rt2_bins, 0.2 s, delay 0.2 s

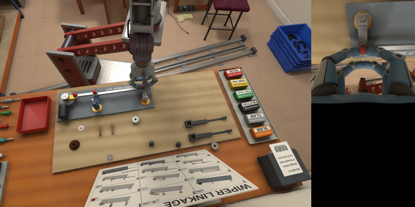R 335 -384 850, 0 0 -100, -96 -29 0, 10, tips 19 -12 130, 18 13 130, -18 5 130, -18 -5 131. Base. Camera 405 -814 1508, 0 46 -89, 99 11 5

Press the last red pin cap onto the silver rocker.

0 128 128 128 128 128 128 232 128 125 130 128 134 130 128 134 131 128 122 131 128 128 128
